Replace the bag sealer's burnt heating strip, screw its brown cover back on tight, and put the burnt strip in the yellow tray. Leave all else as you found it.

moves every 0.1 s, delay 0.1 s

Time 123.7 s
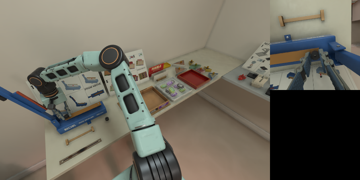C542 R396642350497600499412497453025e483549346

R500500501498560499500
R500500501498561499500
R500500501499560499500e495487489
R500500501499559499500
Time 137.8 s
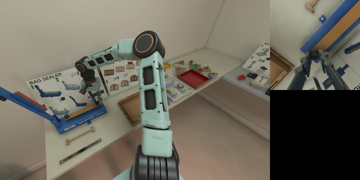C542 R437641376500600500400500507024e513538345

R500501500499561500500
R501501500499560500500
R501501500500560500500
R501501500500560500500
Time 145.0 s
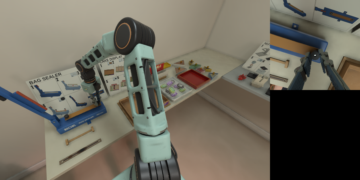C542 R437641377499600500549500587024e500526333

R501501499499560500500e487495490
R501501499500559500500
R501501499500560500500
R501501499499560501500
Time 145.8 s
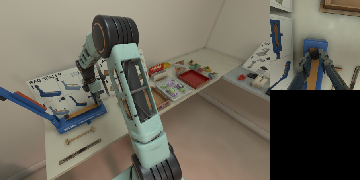C542 R438641377500600500574500433023e489522324

R500501499500559500500
R500501499500560500500
R500501499500560500500
R500501499500555501500e491499493
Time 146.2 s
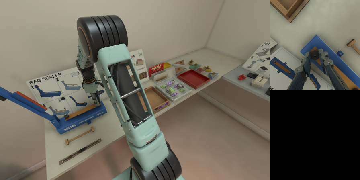C542 R438641377500600500482500402023e481522318

R500501499500535501500
R500501500500513500500
hold
hold
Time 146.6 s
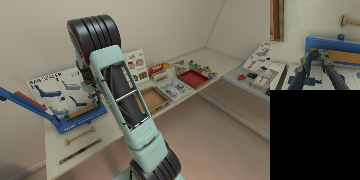C542 R438642377500600501443500418023e479522317

R500501500500500500510
hold
R500500500
hold
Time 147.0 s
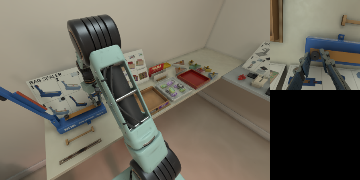C542 R438642376500600500443500418034e479522317

R500499500500495500500
R500500500500475500500
R500500501500453500500
R500500500500442499500
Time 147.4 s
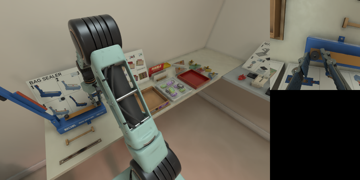C542 R438642376500600500456500410034e480521318

R500500500500441499500
R500500500500440500500e515502512
R500500500500440500500
R500500500500440500500
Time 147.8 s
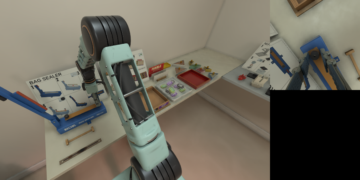C542 R438642377500600500541500409034e486522322

R500500500500441500500
R500500500500440499500
R500500500500440499500e515505513
R500500500500440500500
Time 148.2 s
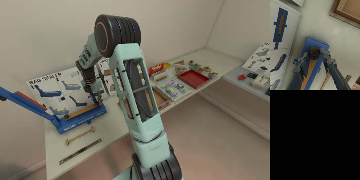C542 R438642376500600500597500476034e491523326

R501500501500440500500
R500500500500442499500
R499500500500441499500
R500500500500441500500e515509514
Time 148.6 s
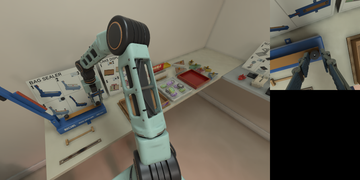C542 R438642377500600500579500562034e497525331

R500500500500440500500
R500501500500441500500
R500501499500441499500
R500500500500441499500e514512514
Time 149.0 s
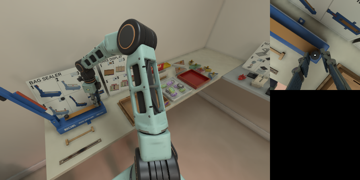C542 R438642377500600500490500599034e505530338

R500500500500441500500
R500500501500441500500
R500500500500441499500
R499500500500440500500e513516513
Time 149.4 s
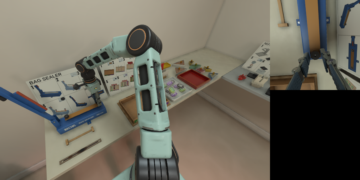C542 R438642377500600500423500563034e510534342

R500501500500444500467
R501501500500466500500
R500500499500488500500
hold
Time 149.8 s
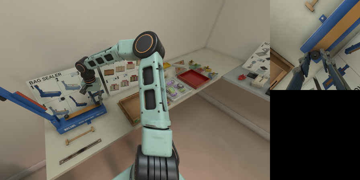C542 R437642377500600500400500495027e514539346

hold
hold
R500500500500504500500
R500500500500525500500
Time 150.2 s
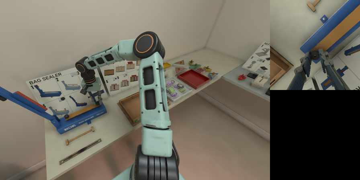C542 R438642377500600500400500493024e514539346

R500500500500548500500e491489492
R500500500500559500500
R500500500500560500500
R500500500500560500500
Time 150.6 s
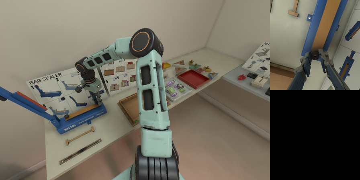C542 R437642377500600500413500549024e511535343

R500500500500560500500e488488487
R501500499500559500500
R501500499500560500500
R501500499500560500500
